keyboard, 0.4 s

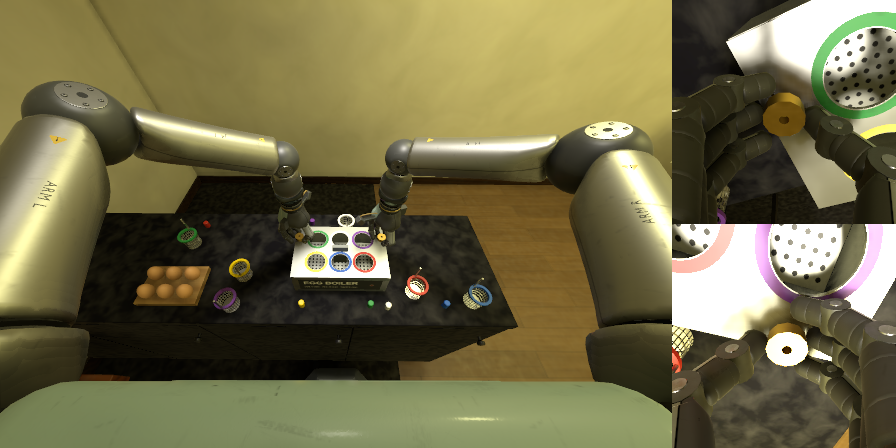R 148 604 419, 1 100 0, -34 0 94, 26, tips 0 -20 145, 23 13 146, 0 23 148, -23 14 146. L -122 603 422, 0 100 -1, 88 0 -47, 25, tips 0 21 145, 23 -15 145, 0 -22 147, -23 -15 145. Base. Head 0 52. Camera 1616, 0 79 62, 100 0 0

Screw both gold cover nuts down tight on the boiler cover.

R> q45 z12 thumb 0 -6 0 index 0 10 1 middle 0 5 0 ring 0 10 1 L> f1 q45 z11 thumb 0 7 0 index 0 -8 1 middle 0 -4 0 ring 0 -8 1
